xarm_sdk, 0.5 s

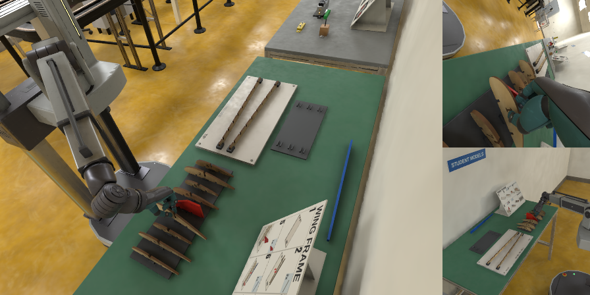R 608 -252 39, 41 -3 -91, -7 100 -7, 1, tips 17 40 121, 23 59 122, 8 55 123, -8 28 69, -17 30 59. Base. Camera 1014 -538 794, -36 57 -74, 90 41 -12
arm.set_servo_cartesian([608.5, -252.0, 38.9, -175.8, 24.1, -174.4])
arm.set_gripper_position(11)
arm.move_thumb(17.2, 40.5, 120.9)
arm.move_index(22.9, 58.8, 121.9)
arm.move_middle(8.0, 54.6, 123.0)
arm.move_ring(-8.1, 28.3, 68.7)
arm.move_little(-16.6, 30.5, 58.9)
base.move(0.0, 0.0, 0.0)

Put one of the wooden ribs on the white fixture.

arm.set_servo_cartesian([611.1, -212.6, 122.4, -174.4, 23.6, -170.3])
arm.set_gripper_position(0)
arm.move_thumb(16.4, 54.8, 114.4)
arm.move_index(22.1, 54.6, 121.1)
arm.move_middle(5.8, 44.3, 117.8)
arm.move_ring(-8.1, 28.2, 64.2)
arm.move_little(-16.3, 30.5, 58.0)
base.move(0.0, 0.1, 0.0)
